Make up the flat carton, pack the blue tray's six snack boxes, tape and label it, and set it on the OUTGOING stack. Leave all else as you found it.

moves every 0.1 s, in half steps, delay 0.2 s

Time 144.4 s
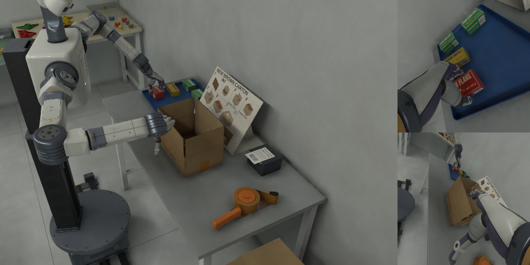C536 R461716533501598517509483598096t515464606i521630607m504631608r487630604l469625583e387671470 L438768733488599494413487453050t516486624i521421625m504421625r487422622l472412609e356674750

L545436406508520497500e540500500
L553456395504528497500t500479496l500501500
L556458389499540496500
L553456391497550496500
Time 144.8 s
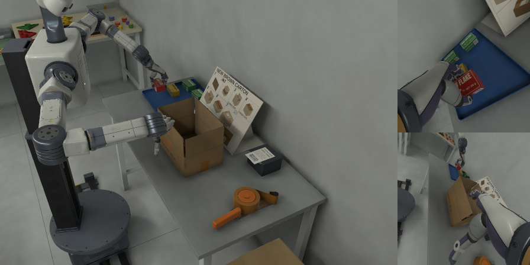C536 R461716533501599517509483598096t515464606i521630607m504631608r487630604l469625583e387671470 L445756716490600500407491464050t516486624i521421625m504421625r487422622l472413609e362674749

L551446393493558497500l500501500
L550440398492560497500
L548434400492564497500
L548432402492564497500
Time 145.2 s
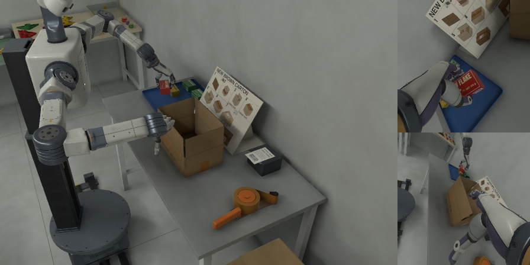C536 R461716533501599517509483598096t515464606i521630607m504631608r487630604l469625583e387671470 L457745692493600499401493508050t516486624i521421625m504421625r487422622l472415609e373675747

L548432400492564497500e573480477
L548432400492562497500
L546436400493556497500
L547440396495552497500
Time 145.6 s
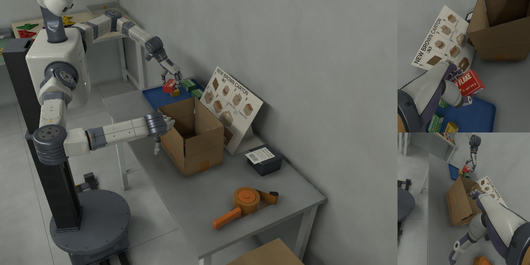C536 R461716533501599517509483598096t515464606i521630607m504631608r487630604l469625583e387671470 L465733674493600498411495546050t516486624i521421625m504421625r487422622l472415609e388671743

L547446392497546496500
L548450390497542496500
Re500500500 L546456388500536498500e592486426
L546462384502530498500e589484418
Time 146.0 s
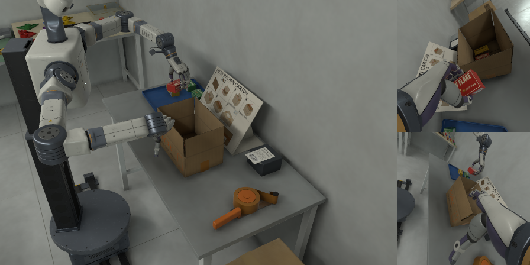C536 R461716533501599517509483598096t515464606i521630607m504631608r487630604l469625583e387671470 L475721652494600497432498573050t516486624i521421625m504421625r487422622l472415609e406670732

L545470382504524499500e587482406
L547478382504520499500t499479497l500501500
L547486380508516499500
L545496380510512499500
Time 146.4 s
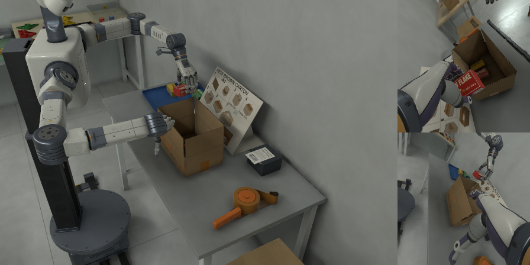C536 R461717533501599517509483598096t515464606i521630607m504631608r487630604l469625583e387671470 L485715628494600501447496585050t516486624i521421625m504421625r487422622l472415609e425667712

L540522387514508500500e556494372
L532552402516506502500e543506378
L519582439512502500500e524526418
L509606478e507552465
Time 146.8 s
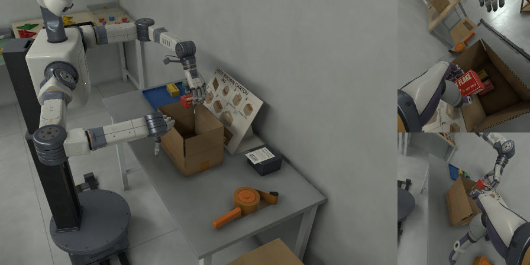C536 R461716533501599517509483598096t515464606i521630607m504631608r487630604l469625583e387671470 L493719605494599510453488588050t515486624i521421625m504421625r487422622l472416609e436666687

L503614504e499558492
L499616508e497562492
L498616502e494562489
L500614498500500500500e493562481
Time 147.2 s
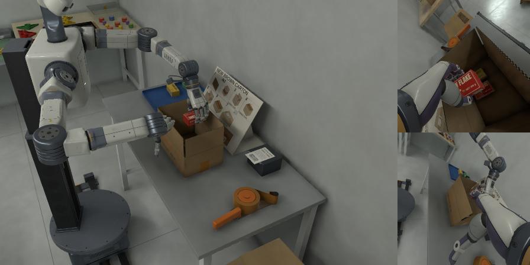C536 R461717533501599517509483598096t515464606i521630607m504631608r487630604l469625583e387671470 L494741603493599513453486587050t515486624i521421625m504421625r487422622l472416609e437677681

L500606498e491558479
L500598502t501478496i500512498r501503500l500501500e491554477
L500576502
L500554502t501483498i500509499m500505499
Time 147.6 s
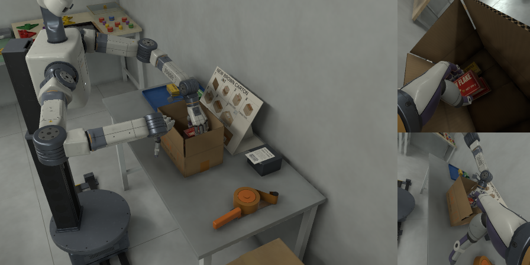C536 R461716533501598517509483598096t515464606i521630607m504631608r487630604l469625583e387671470 L494763602493599513453485587050t515486624i521421625m504421625r487422622l472416609e435689677

L500528500t500494500i500503500m500502500r500501500
L500510498t500501500i500499500m500499500r499499500l500498500
Lt500503500i500497500m500497500r499497500
Lt500504500i500495500m500495500r500494500l500494500
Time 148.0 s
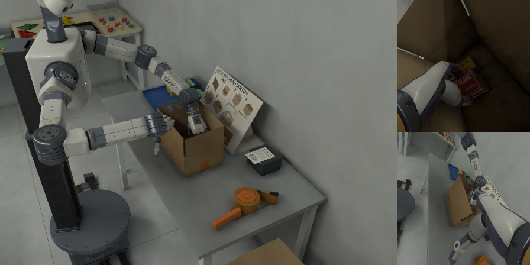C536 R461716533501598517509483598096t515464606i521630607m504631608r487630604l469625583e387671470 L494771602493599513453486587052t515488625i521420625m504421625r488421622l472417609e434694674

Lt500504500i500495500m500495500r500494500l500497500
Li500497500m500497500
Lt500501500
hold
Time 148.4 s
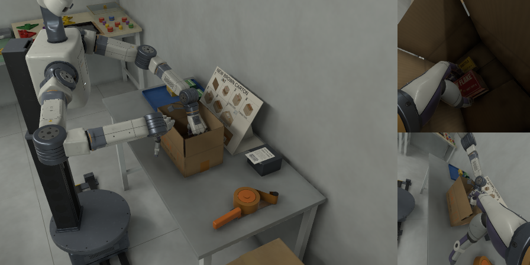C536 R461716533501598517509483598096t515464606i521630607m504631608r487630604l469625583e387671470 L494771602493599513453486587062t515492625i521415625m504415625r487415622l472413609e434694675

Lt500499500
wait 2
L500470500
L500436500
L500402500e512444527
L498388500e512432527
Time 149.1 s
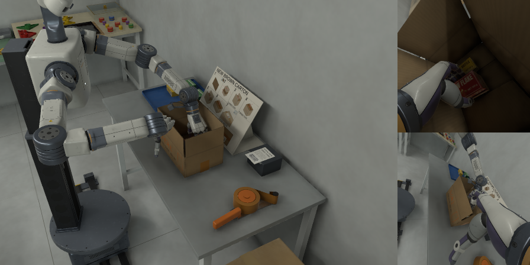C536 R461716533501598517509483598096t515464606i521630607m504631608r487630604l469625583e387671470 L494764602494599513453486587061t515491625i521415625m504415625r487415622l472412609e435691677

L500376500e509432523
L500376500e507436517
L500376500e504436514
L497380508498500498500t500503500i500497500m500497500r500497500l500497500e500436524
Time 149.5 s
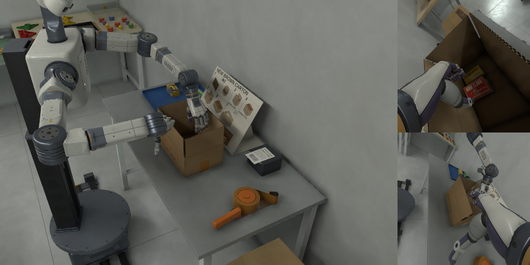C536 R461716533501598517509483598096t515464606i521630607m504631608r487630604l469625583e387671470 L494740603494599513453486587061t515491625i521415625m504415625r487415622l472412609e437677682

L491402550484498490500e478462584
L482432596469494482500e449492645
L475466631465490483500e427518662
L470494642470490488500e411534649
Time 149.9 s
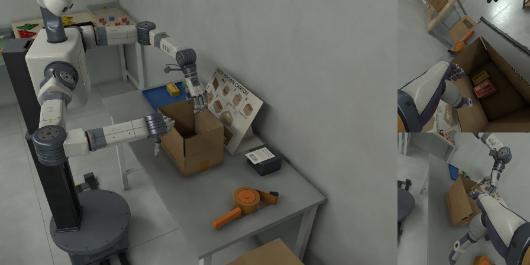C536 R461717532501598518509482598096t515464606i521630607m504631608r487630604l469625583e387671470 L492720611501600502451498587067t515494625i521412625m504412625r487412622l472410609e433669698

L470510642477490495500e407534625
L472518636482488503500e404528605
L474524635487486508500e411524584
L474528635490482514500e415516569
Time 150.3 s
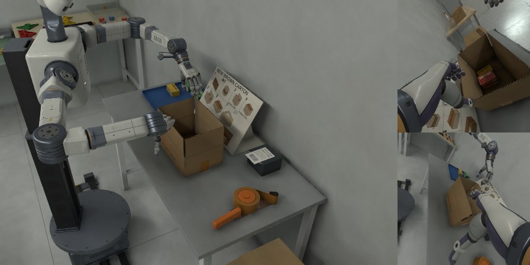C536 R461717533501598517509483598096t515464606i521630607m504631608r487630604l469625583e387671470 L486720642506598484443517581067t515494625i521412625m504412625r487412622l472410609e414675725

L474532635495478519500e423508556
L471534632499474522500e434500544
L471538630506468527500e439492537
L472542623513462532500e451488527
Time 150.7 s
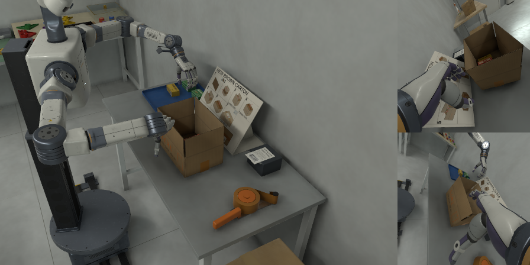C536 R461716533501598517509483598096t515464606i521630607m504631608r487630604l469625583e387671470 L481726667498598481431513571067t515494625i521412625m504412625r487412622l472410609e398677737

L472548623519454536500e464486519
L471552621525448535500e468482517
L471556618528444528500
L471560620527442520500
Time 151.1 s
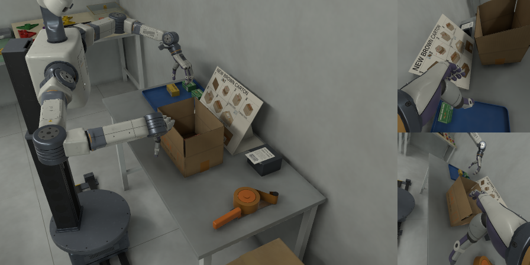C536 R461717533501598517509483598096t515464606i521630607m504631608r487630604l469625583e387671470 L474735693480597488412487546067t515494625i521412625m504412625r487412622l472410609e389674742

L469562622525440508500
L469562622522442501500
L469558620519446491500
L469558622515448482500e444504514
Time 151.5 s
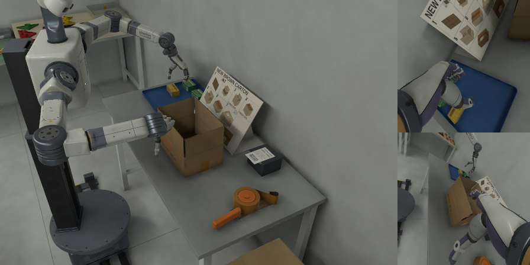C536 R461716533501598517509483598096t515464606i521630607m504631608r487630604l469625583e387671470 L468748718474597495403474503067t515494625i521412625m504412625r487412622l472410609e380674745

L469560622513450476500e441504513
L472554613508456475500e451506509
L481536574506472483500e473502506
L494514527e486502502
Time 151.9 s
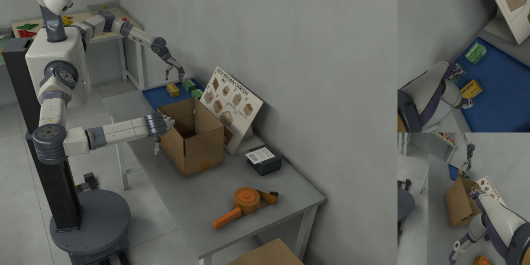C536 R461717533501598517509483598096t515464606i521630607m504631608r487630604l469625583e387671470 L462760743490599497406489467067t515494625i521412625m504412625r487412622l472410609e369675748

Le498500500
L502500498500500500500
hold
L500500500
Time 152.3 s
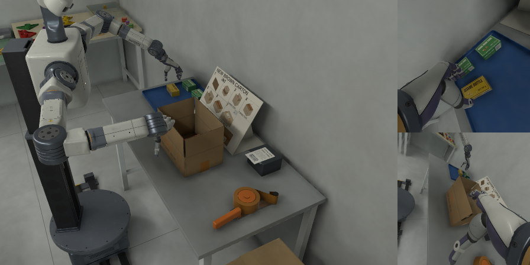C536 R461717533501598517509483598096t515464606i521630607m504631608r487630604l469625583e387671470 L462761746493600497408493463067t515494625i521412625m504412625r487412622l472410609e368675748

L500516498
L499544496
L499564494
L499566496
